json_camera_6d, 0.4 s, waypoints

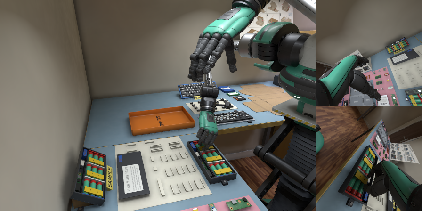R 182 163 823, -34 88 33, 18 40 -90, 13, tips 15 27 125, 15 66 125, 7 44 67, -9 41 60, -21 41 54. L 130 -80 467, 3 91 41, 90 -20 39, 96, tips 15 12 123, 21 -106 124, 4 -106 125, -13 -107 122, -28 -104 102. Base. Camera 531, -3 -91 -41
{"right": {"position": [0.182, 0.163, 0.823], "rotation": [0.924, 0.243, 0.297, 0.182, 0.403, -0.897], "gripper": 0.013, "thumb": [0.015, 0.027, 0.125], "index": [0.015, 0.066, 0.125], "middle": [0.007, 0.044, 0.067], "ring": [-0.009, 0.041, 0.060], "little": [-0.021, 0.041, 0.054]}, "left": {"position": [0.130, -0.080, 0.467], "rotation": [-0.437, -0.360, 0.824, 0.899, -0.201, 0.389], "gripper": 0.096, "thumb": [0.015, 0.012, 0.123], "index": [0.021, -0.106, 0.124], "middle": [0.004, -0.106, 0.125], "ring": [-0.013, -0.107, 0.122], "little": [-0.028, -0.104, 0.102]}, "base": [0.000, 0.000, 0.000]}

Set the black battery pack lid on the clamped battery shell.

{"right": {"position": [0.181, 0.153, 0.818], "rotation": [0.924, 0.243, 0.297, 0.182, 0.403, -0.897], "gripper": 0.014, "thumb": [0.015, 0.027, 0.125], "index": [0.015, 0.067, 0.125], "middle": [0.006, 0.044, 0.070], "ring": [-0.009, 0.041, 0.063], "little": [-0.021, 0.039, 0.059]}, "left": {"position": [0.130, -0.080, 0.467], "rotation": [-0.437, -0.360, 0.824, 0.899, -0.201, 0.389], "gripper": 0.096, "thumb": [0.015, 0.012, 0.123], "index": [0.021, -0.106, 0.124], "middle": [0.004, -0.106, 0.125], "ring": [-0.013, -0.107, 0.122], "little": [-0.028, -0.104, 0.102]}, "base": [0.000, 0.000, 0.000]}
